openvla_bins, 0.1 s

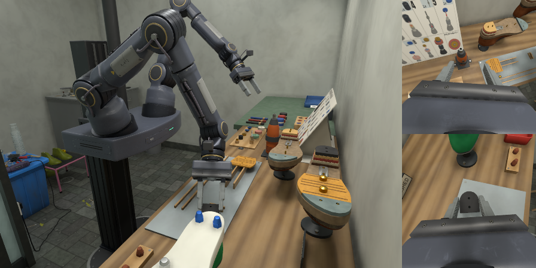R 26 195 662, -7 92 -38, -99 -2 11, 46. L 232 -187 1077, 48 85 -21, -71 24 -66, 70. Base. Camera 1249, -2 -94 -33

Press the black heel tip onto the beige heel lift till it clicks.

131 120 129 126 114 122 84 128 128 128 128 128 128 163 128 128 128
